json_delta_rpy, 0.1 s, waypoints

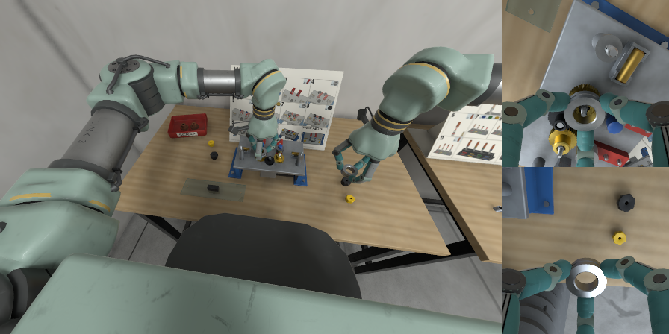R 403 -223 172, -1 0 -100, -44 -90 0, 33, tips 0 -24 146, 22 12 146, -21 12 145. L 497 29 111, 0 0 -100, 56 83 0, 34, tips 0 24 146, 22 -13 146, -21 -12 146. Base. Camera 100 9 543, 60 8 -80, 14 -99 0

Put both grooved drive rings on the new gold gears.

{"right": {"position": {"x": -0.3, "y": -0.2, "z": 0.9}, "rotation": {"roll": 0.0, "pitch": 0.0, "yaw": -0.3}, "grip": 0.13, "thumb": {"thumb_x": 0.0, "thumb_y": 13.9, "thumb_z": -5.4}, "index": {"index_x": -16.9, "index_y": -10.4, "index_z": -7.9}, "middle": {"middle_x": 15.6, "middle_y": -9.7, "middle_z": -7.1}}, "left": {"position": {"x": -0.1, "y": 0.1, "z": -12.6}, "rotation": {"roll": 0.0, "pitch": -0.6, "yaw": 0.0}, "grip": 0.13, "thumb": {"thumb_x": 0.0, "thumb_y": -13.2, "thumb_z": -5.4}, "index": {"index_x": -16.4, "index_y": 10.6, "index_z": -8.2}, "middle": {"middle_x": 16.6, "middle_y": 9.0, "middle_z": -7.8}}, "base": {"forward": -0.1, "left": 0.1, "turn_left": 0.0}}
